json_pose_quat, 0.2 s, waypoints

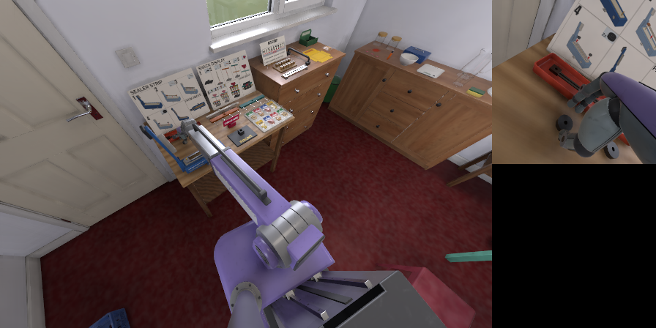R 828 201 35, 3 12 -99, 98 22 5, 37, tips 15 22 122, 23 74 123, 6 73 122, -8 31 79, -18 32 71. Base. Camera 20 142 831, 49 -23 -84, -43 -90 0
{"arm": {"position": [0.828, 0.201, 0.035], "rotation": [0.028, -0.624, -0.779, -0.057], "gripper": 0.037, "thumb": [0.015, 0.022, 0.122], "index": [0.023, 0.074, 0.123], "middle": [0.006, 0.073, 0.122], "ring": [-0.008, 0.031, 0.079], "little": [-0.018, 0.032, 0.071]}, "base": [0.000, 0.000, 0.000]}

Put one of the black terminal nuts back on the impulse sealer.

{"arm": {"position": [0.829, 0.202, 0.022], "thumb": [0.014, 0.022, 0.122], "index": [0.024, 0.074, 0.123], "middle": [0.006, 0.074, 0.122], "ring": [-0.008, 0.031, 0.078]}}
